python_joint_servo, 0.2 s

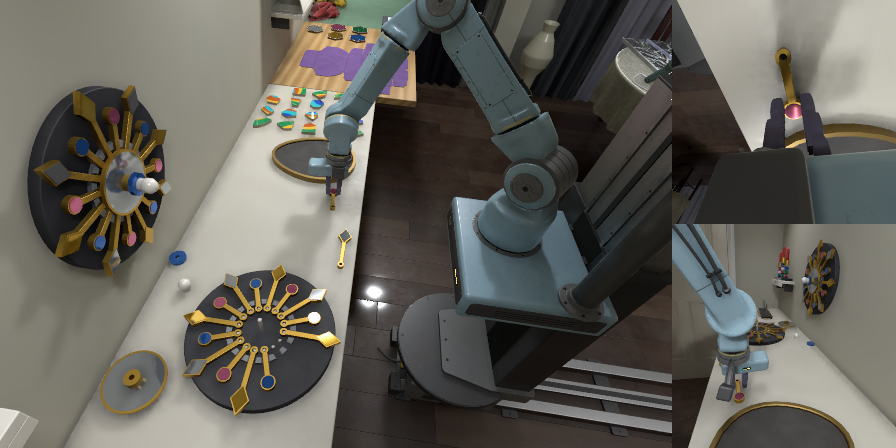R joints 39 47 31 115 -39 34 -93, 500 -98 833, -1 16 -99, 99 11 0, 17. Torso joints 525. Base. Camera 435 662 1514, 5 -68 -73, -99 -14 6
arm.servo_j([0.687, 0.827, 0.549, 2.010, -0.684, 0.585, -1.627])
arm.gripper.move(0.017)
torso.move(0.525)
base.move(0.000, 0.000, 0.000)

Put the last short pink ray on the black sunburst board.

arm.servo_j([0.676, 0.840, 0.537, 2.009, -0.687, 0.568, -1.614])
